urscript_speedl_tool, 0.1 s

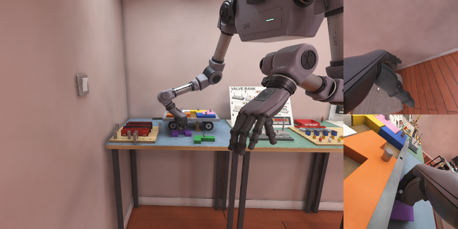R 54 393 1211, 0 100 0, 98 0 -17, 6, tips 15 35 124, 21 55 125, 5 56 125, -11 40 64, -27 38 57. L 203 193 468, 5 100 -8, 95 -2 32, 96, tips 15 12 123, 26 -105 124, 5 -106 125, -16 -106 122, -40 -102 103. Base. Camera 415, 0 24 97, 100 0 0

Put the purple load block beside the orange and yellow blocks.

speedl(in_tool([-0.008, 0.023, -0.074, 0.00, 0.00, 0.00]), a=5) # right
rq_move(255) # right
set_thumb([0.001, 0.017, -0.005]) # right
set_index([0.000, -0.017, -0.003]) # right
set_middle([0.000, -0.014, -0.010]) # right
set_ring([0.000, 0.000, -0.013]) # right
set_little([-0.001, 0.000, -0.014]) # right
speedl(in_tool([0.000, 0.000, 0.000, 0.00, 0.00, 0.00]), a=5) # left
rq_move(0) # left
set_thumb([0.000, 0.000, 0.000]) # left
set_index([0.000, 0.000, 0.000]) # left
set_middle([0.000, 0.000, 0.000]) # left
set_ring([0.000, 0.000, 0.000]) # left
set_little([0.000, 0.000, 0.000]) # left
set_base([0.000, 0.000, 0.00])
